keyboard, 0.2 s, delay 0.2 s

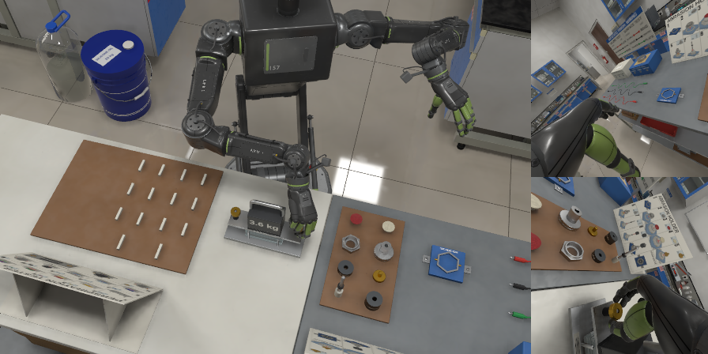R 119 1410 774, -25 96 -12, 46 1 -89, 28, tips 15 25 124, 24 68 125, 6 68 125, -10 40 66, -21 39 59. L 551 1240 1029, 16 97 -20, -60 26 76, 96, tips 15 12 123, 21 -106 124, 4 -106 125, -13 -107 122, -28 -104 102. Base. Camera 1510, 1 83 56, 100 -2 0

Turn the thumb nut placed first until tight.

R> x10 thumb 1 10 -2 index -1 -3 -1 middle 0 -4 -1
